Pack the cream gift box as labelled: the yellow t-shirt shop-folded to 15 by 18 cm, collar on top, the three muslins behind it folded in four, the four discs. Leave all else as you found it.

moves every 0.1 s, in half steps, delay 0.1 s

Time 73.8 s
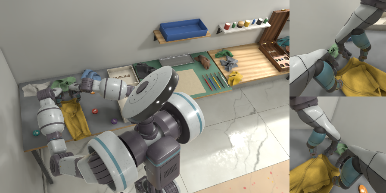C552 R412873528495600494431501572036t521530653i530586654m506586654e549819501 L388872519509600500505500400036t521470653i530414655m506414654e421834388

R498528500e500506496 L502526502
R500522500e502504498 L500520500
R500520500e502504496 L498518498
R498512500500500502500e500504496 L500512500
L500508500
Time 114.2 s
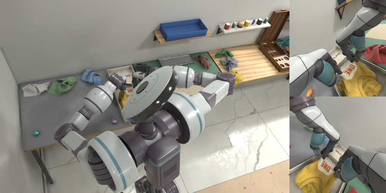C552 R521854548491600497439497579000t520548654i530565655m505563654e649773495 L497853542511599502497502400000t522455654i531436655m506440654e425816420

hold
hold
hold
Lm500510495
L498500500
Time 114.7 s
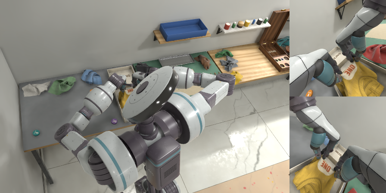C552 R521854549491600497439497579000t520548654i530565655m505563654e649773495 L497853542511599503497503400000t521454654i531436655m505441654e425816420

R500502502 L498504502t504466486
R499508508 L495508508
R497516516502500500500e492508505 L495516516502500500500
R494522522 L492522522504500500500
R492526525504500500500 L492528523
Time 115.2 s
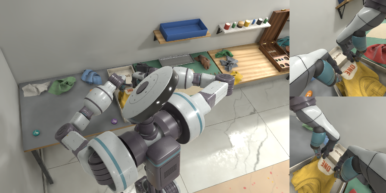C552 R520857551491600498439496579000t520548654i530565655m505563654e647775496 L496856545511599504497504400000t522454654i531436655m504441654e426817421

R492530523 L492528523504500502500
R493532520504500502500 L492530522504500502500
R495532518504500502500 L495532518
R495532518 L493532516504500500500
R497534516504500500500 L495532516506500500500
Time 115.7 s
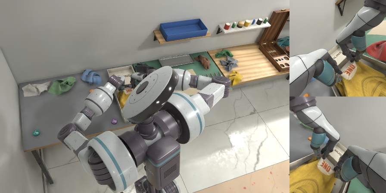C552 R518865556490599500439494579000t520548654i530565655m505563654e644782496 L495863550510599506497506400000t522454654i531436655m504441654e429818421

R495536514 L493536514
R497536512504500502500 L495536514504500502500i497523489e508504501
R497532512 L495534510
R499528508504500500500 L497526508
R500518504 L500520502502500500500
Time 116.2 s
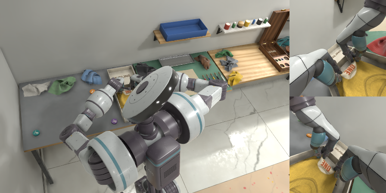C552 R517873559489599503439491579000t520548654i530566655m505563654e641788495 L493872553509599508497509400000t521454653i531436655m504441654e431820421

hold
hold
hold
hold
hold
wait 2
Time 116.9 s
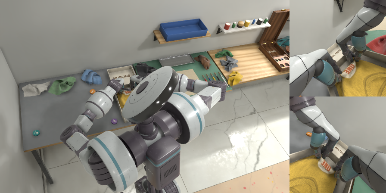C552 R517874559489599503439490579000t520548654i530566655m505563654e641789495 L493873553509599509497510401000t521453653i531436655m504441654e432820421

hold
Lt504467486
Rt504526489i499483492m501495496 Lt503474489i498517492m502504496
Rt503509496i499498497m501505499 Lt501491496i499499499m501493500
Rt501493499i499510499m500513500 Lt500506500i499486501m500483502
Rt501488500i498512499m500513501 Lt500511500i498487499m501483501
Rt501487501i499511500m500512501 Lt500513501i499489498m501487500
Rt500493501i500505500m500504501 Lt500507501i500496499m501492500
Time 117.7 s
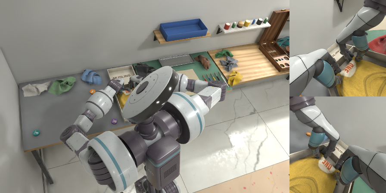C552 R517874560489599503439490579019t522539653i530578654m506578654e641789495 L493873553509599509497510401018t522461653i530422654m506424654e431820421

Rt500498500i500501500 Lt500501500i500499500m501494501
Rt500501500i500499500 Li500502500
R500500498 Lt500499500m500497501
L500500498t500498500i500501500m500499500
R500500496 L502498496t500494499i500502500m499501500
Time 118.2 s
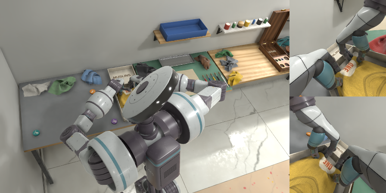C552 R517874559489599503439490579020t522538653i530579654m506579655e641788495 L493873553509599509497510401021t522462653i530422654m506419654e431820421

Lt500496499i500501500
R502500496
L500500498m500501500
hold
hold
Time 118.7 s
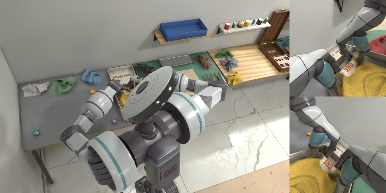C552 R518874559489599503439490579020t522538653i530579654m506579655e642788495 L494872552509599509497510401016t522458652i530423654m506421654e431821420

hold
R500490502 L500490502
R500478502 L500480502
R498464502 L500464502
R500458500 L500458500t500504501i500499500
R500452498 L500454498
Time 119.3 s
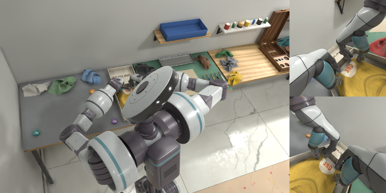C552 R518868559489599504439490579020t522538653i530579654m506579655e643785495 L494866553509599510497510401017t522459652i530423654m506421654e430819421

R504454496498500500500 L498454494498500500500e485482509
R507456488496500500500 L499456486496500500500e482482505
R511458485494500500500 L497456480496500498500e480484501
R511466481 L500468478496500498500t500501500
R511476485 L499476482
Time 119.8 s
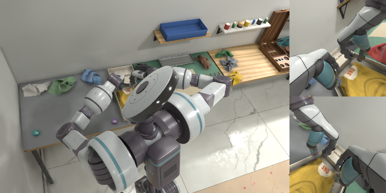C552 R520857556489599501439493579020t522538653i530579654m506579655e647777496 L493856549510599508497508400020t522462653i530422654m506421654e426816421

R505488490498500500500 L503488488498500500500
L500496496
R500500500 L500500500498500500500
L500500502
hold
